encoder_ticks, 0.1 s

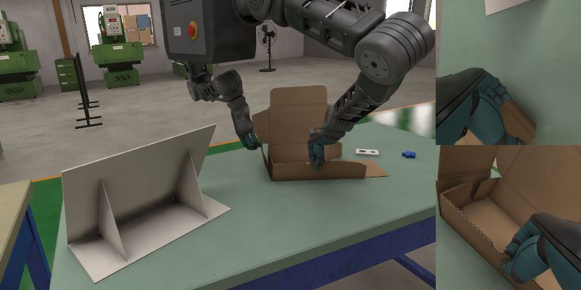R joints 1 73 -60 122 51 -21 -21, 248 -218 57, 0 0 -100, 38 92 0, 0, tips 16 39 123, 20 52 125, 5 50 123, -12 48 122. L joints 17 21 -100 130 -5 -97 -36, 128 -18 137, 65 25 -72, 40 69 60, 66, tips 15 -7 125, 21 -88 126, 4 -88 125, -12 -88 121. Torso joints 506. Base. Camera -525 -903 521, 47 81 -35, 85 -52 -7
2064,2882,1369,3438,2632,1805,1810,0,16,39,123,20,52,125,5,50,123,-12,48,122,2243,2285,907,3525,1988,948,1637,66,15,-7,125,21,-88,126,4,-88,125,-12,-88,121,506,0,0,2048

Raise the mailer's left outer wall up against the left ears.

2064,2873,1366,3425,2628,1802,1806,0,19,69,107,19,31,115,5,44,120,-12,49,122,2172,2333,1003,3540,1972,1057,1812,66,15,-7,125,21,-88,126,4,-88,125,-13,-86,121,505,0,0,2048
